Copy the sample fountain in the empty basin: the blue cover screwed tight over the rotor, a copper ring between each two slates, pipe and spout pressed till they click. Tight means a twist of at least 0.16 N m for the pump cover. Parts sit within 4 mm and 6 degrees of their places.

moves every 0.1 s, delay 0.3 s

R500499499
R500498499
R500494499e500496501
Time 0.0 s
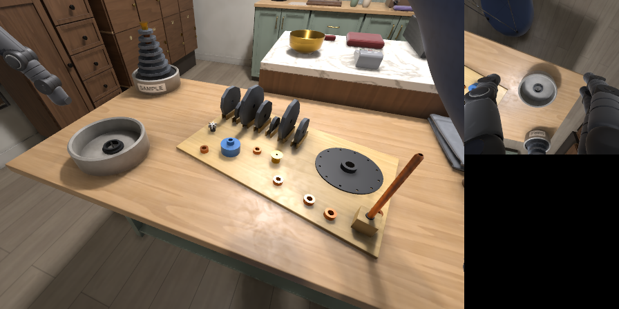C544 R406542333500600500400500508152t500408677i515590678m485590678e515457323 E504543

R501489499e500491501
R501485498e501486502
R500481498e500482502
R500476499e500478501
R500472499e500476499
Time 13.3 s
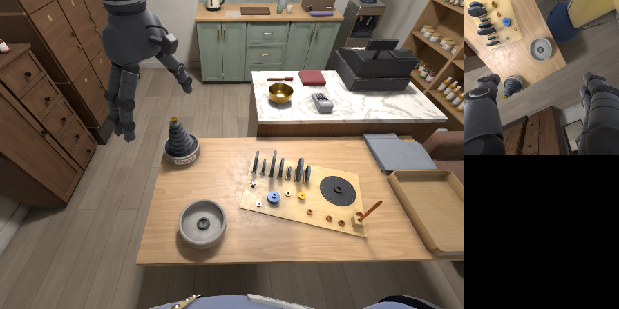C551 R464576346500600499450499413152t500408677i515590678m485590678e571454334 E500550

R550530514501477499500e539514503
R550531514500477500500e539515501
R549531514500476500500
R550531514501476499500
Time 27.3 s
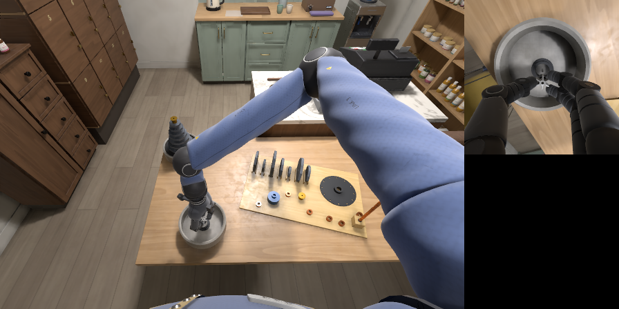C551 R468712340500600500542500591016t500481676i515519678m485519678e554571375 E500550

R498501500
R496502501
R495502501
R495502500t500508497m500492497
R496503500
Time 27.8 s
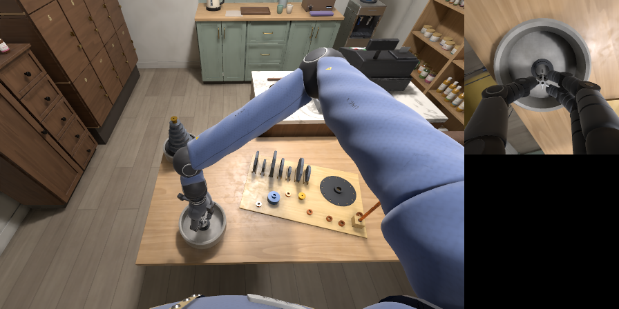C551 R468713340500600500542500591016t500481676i515519678m485519678e554572375 E500550

R496503500
R497503500
R498504499
R499504499
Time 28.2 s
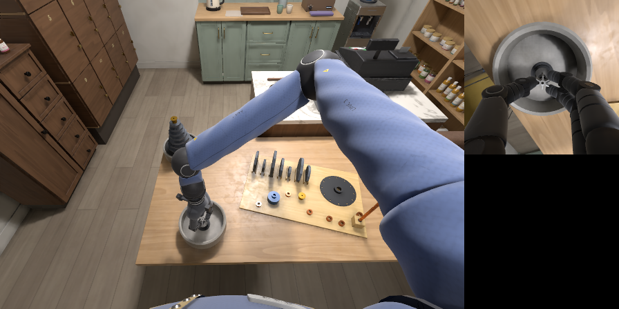C551 R466714341500600500542500591016t500480676i515519678m485519678e553573374 E500550

R499504499
R499504499
R499505499
R499505499
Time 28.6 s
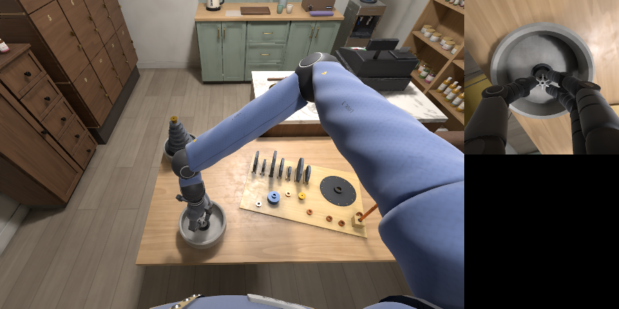C551 R466716341500600500542500591016t500480676i515519678m485519678e552575374 E500550

R499504499
R499504499
R499504499
R499505499
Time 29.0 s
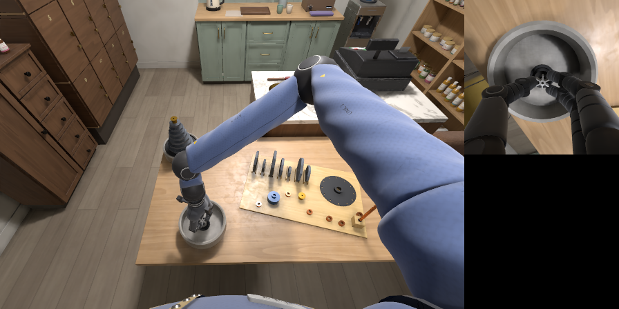C551 R466718341500600500542500591016t500480676i515519678m485519678e552576374 E500550

R499504499
hold
R499499499
hold
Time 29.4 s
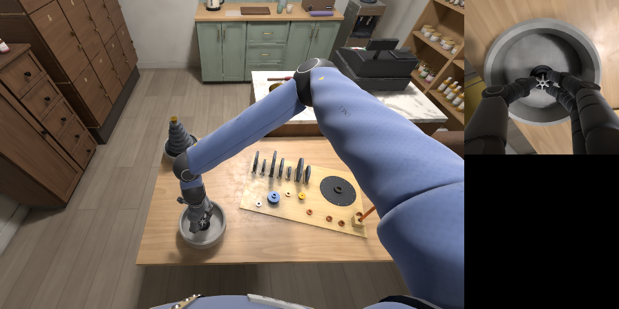C551 R466720341500600500542500591016t500480676i515519677m485519677e552578374 E500550

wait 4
Rt500506498i500495498m500495498
R499498499t500502499i500498499m500498499
R499497499t500499500i500501500m500501500
R499495499t500498500i500502500m500502500
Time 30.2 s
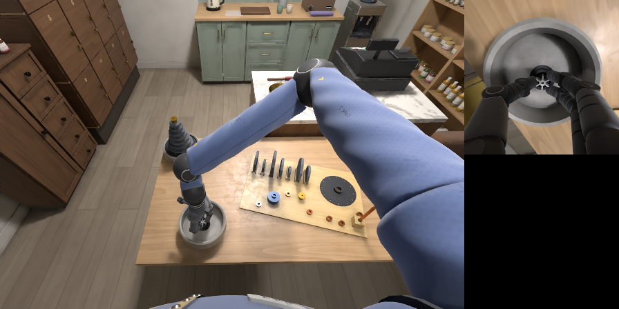C551 R466720341500600500542500591016t500480676i515519678m485519677e552578374 E500550

R499489499t500497500i500503500m500503500
R500481500t500496500i500504500m500504500
R505470501500503500500t500487500i500513500m500512500
R512464504500507500500t500480500i500520500m500519500
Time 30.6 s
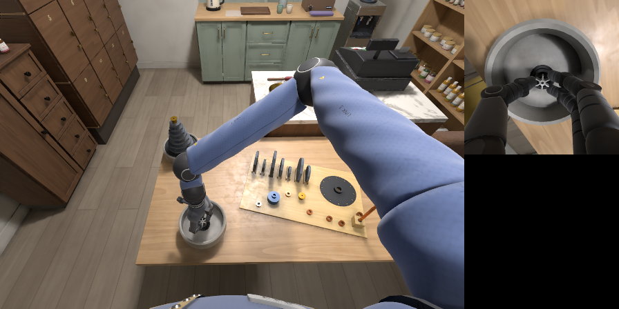C551 R466717341500600500542500591022t500477676i515522678m485522678e552576374 E500550

R530471512500516500500t500477500i500522500m500522500
R548485518499525500500
R558495523499531500500t500492500m500509500
R560500523499531500500
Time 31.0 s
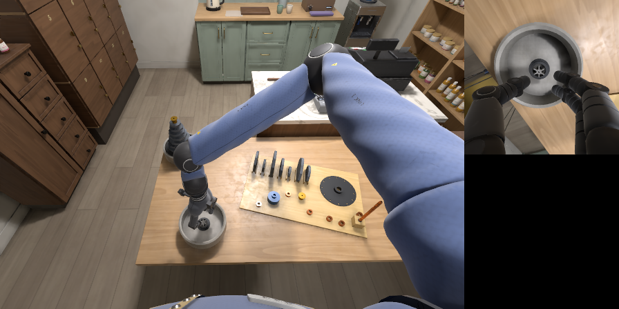C551 R473706344500600501552499585057t500459676i515539678m485539678e562567375 E500550

R559501523500531500500e567499486
R559501522500532499500e565496484
R558500522500531499500
R558501522500530500500
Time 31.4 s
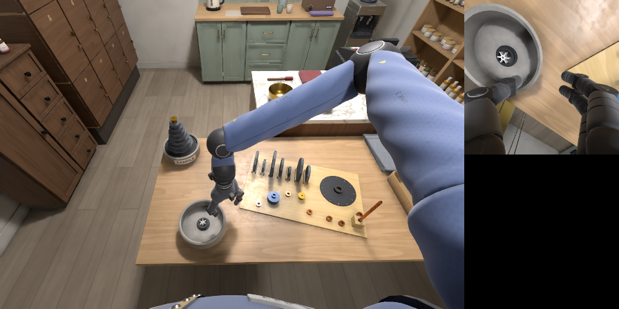C551 R500705354499600500587501549073t500451676i515547678m485547678e590567370 E500550

R559501523500531500500
R559501523500531500500
R555500522500529499500e548498474
R549501519500526499500e541497476
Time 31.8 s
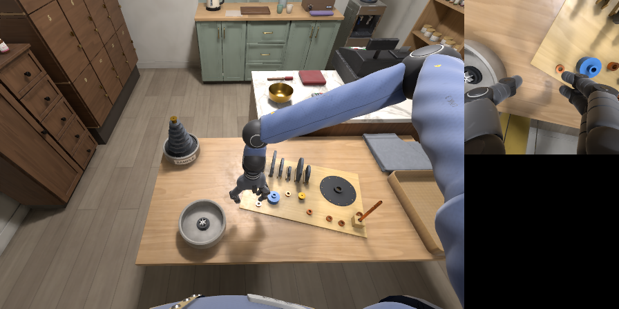C551 R525706364499600500600501505073t500451676i515547678m485547678e616566361 E500550

R537506514500520499500e530502481
R526512509501514499500e520508486
R512514505501507499500e508509494
R503512501
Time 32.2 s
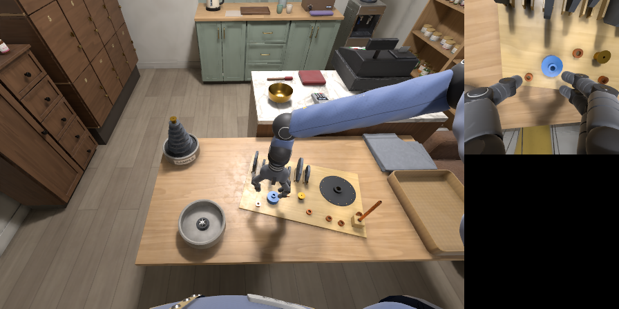C551 R544708372499600499596500471073t500451676i515547678m485547678e633566351 E500550

R499507500
hold
hold
R499498498
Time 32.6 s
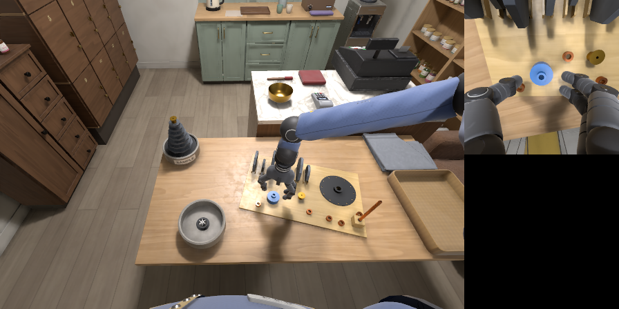C551 R546713372500600500595500468073t500451676i515547678m485547678e634569349 E500550

hold
hold
R498507499
R498515499
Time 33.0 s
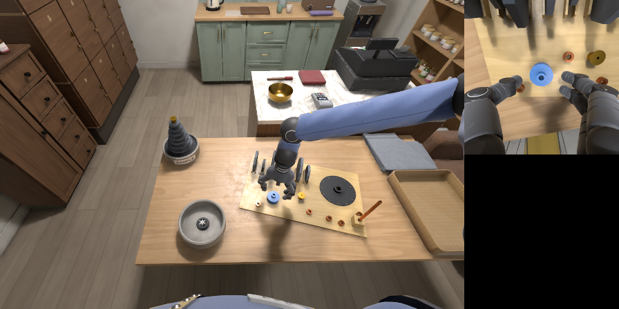C551 R546712372500600500595500468073t500451676i515547678m485547678e634569349 E500550

R498520499500500501500
R499520499
R499518498
R499513498
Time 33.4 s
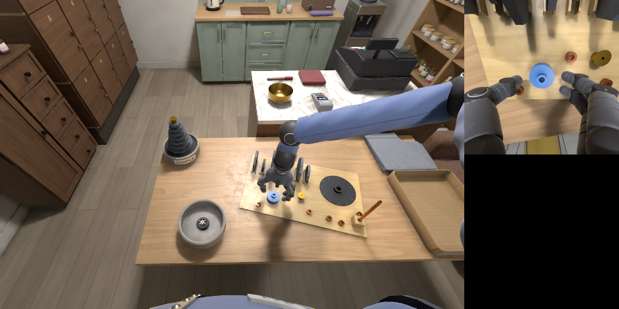C551 R546719373499600500595500468073t500451676i515547678m485547678e633572349 E500550

R499506499
hold
hold
hold
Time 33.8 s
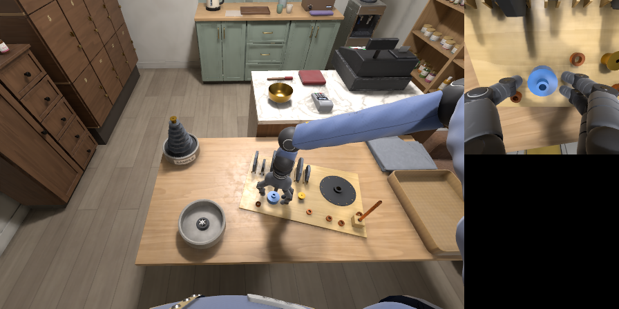C551 R545724372499600500595501468073t500451676i515547678m485547678e632577349 E500550

Rt500505500i500495500m500495500
hold
Rt500505500m500495500
Rt500505500i500495500m500495500
Rt500505500i500495500m500495500
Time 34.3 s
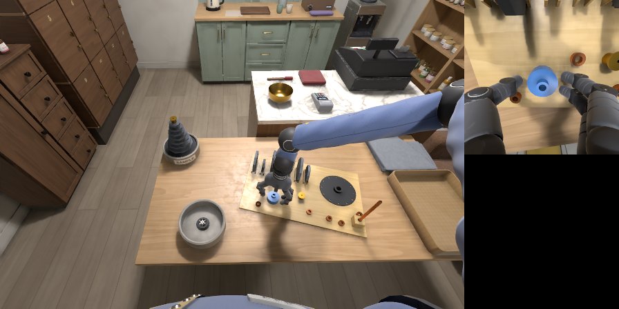C551 R545724372499600500595501468067t500455676i515544678m485544678e632577349 E500550

Rt500505500m500495500
Rt500505500i500495500m500495500
Rt500505500i500495500m500495500
Rt500505500m500495500
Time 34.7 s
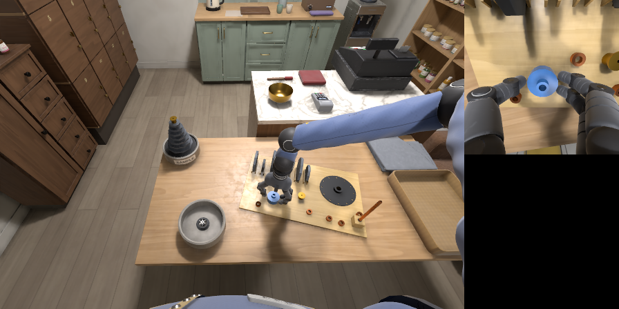C551 R545724372499600500595501468057t500460677i515539678m485539678e633577349 E500550

Rt500503500i500499500m500498500
Rt500509498i500494499m500493499
Rt500516495i500488497m500488497
Rt500518495i500486497m500486497
Rt500518495i500485497m500485496
